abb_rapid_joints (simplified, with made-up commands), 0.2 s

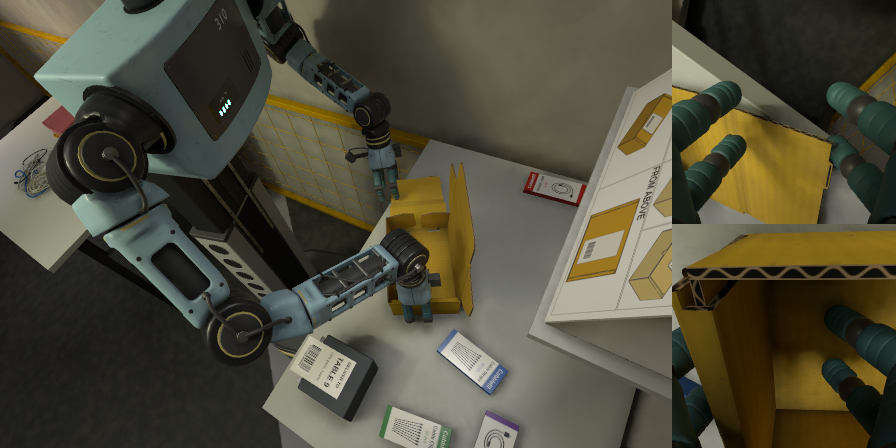R joints 31 27 -68 82 35 -72 -51, 423 -133 21, 9 -3 -100, -23 97 -5, 46, tips 18 -32 131, 19 31 131, -19 32 131, -19 -32 131. L joints -24 30 -21 109 30 -59 -52, 286 162 18, 16 -32 -93, -24 91 -35, 47, tips 18 32 131, 19 -32 131, -19 -32 131, -19 34 131. Torso joints 871. Base. Camera 515 -429 854, -34 46 -82, 93 29 -22
T_ROB_R: MoveAbsJ [31.1,27.5,-68.3,81.9,35.4,-71.7,-50.7], v10, fine, tool0;
T_ROB_R: g_MoveTo 46.0;
T_ROB_R: Set_thumb [18.2,-31.6,131.2];
T_ROB_R: Set_index [18.6,30.6,131.0];
T_ROB_R: Set_middle [-18.6,32.1,131.1];
T_ROB_R: Set_ring [-18.6,-32.4,131.0];
T_ROB_L: MoveAbsJ [-24.2,29.7,-21.2,109.4,30.5,-58.9,-51.8], v10, fine, tool0;
T_ROB_L: g_MoveTo 47.3;
T_ROB_L: Set_thumb [18.5,31.8,131.1];
T_ROB_L: Set_index [18.6,-31.7,131.1];
T_ROB_L: Set_middle [-18.6,-32.1,131.0];
T_ROB_L: Set_ring [-18.6,33.8,131.1];
Set_torso [870.6];
Set_base [0.0,0.0,0.0];

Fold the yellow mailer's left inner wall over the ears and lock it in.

T_ROB_R: MoveAbsJ [30.8,26.9,-69.0,80.8,33.8,-70.9,-49.8], v30, fine, tool0;
T_ROB_R: g_MoveTo 59.1;
T_ROB_R: Set_thumb [18.2,-31.8,131.3];
T_ROB_R: Set_index [18.6,43.6,133.0];
T_ROB_R: Set_middle [-18.6,32.0,131.7];
T_ROB_R: Set_ring [-18.6,-32.5,130.9];
T_ROB_L: MoveAbsJ [-24.4,30.4,-20.7,116.5,29.5,-64.7,-48.2], v150, fine, tool0;
T_ROB_L: g_MoveTo 47.7;
T_ROB_L: Set_thumb [18.5,31.1,130.4];
T_ROB_L: Set_index [18.6,-32.1,131.1];
T_ROB_L: Set_middle [-18.6,-32.4,131.1];
T_ROB_L: Set_ring [-18.6,32.3,131.0];
Set_base [-0.1,0.0,0.0];
